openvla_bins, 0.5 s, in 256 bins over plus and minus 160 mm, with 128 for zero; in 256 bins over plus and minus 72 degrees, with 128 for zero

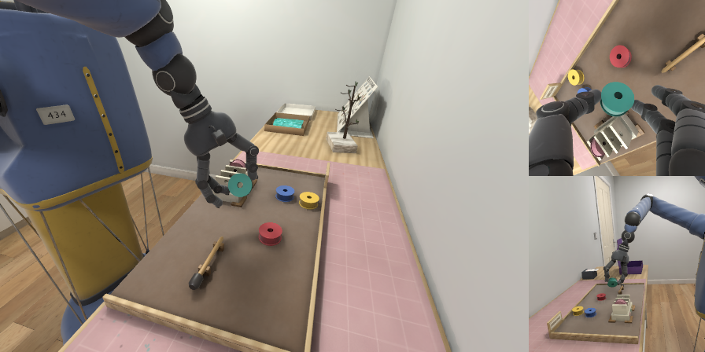R -63 12 592, 39 76 52, -81 55 -19, 66, tips 0 -37 178, 15 68 178, -15 36 180. Camera 455, 3 -87 -49

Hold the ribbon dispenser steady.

107 71 196 164 142 175 86 128 128 128 128 128 128 128 128 128
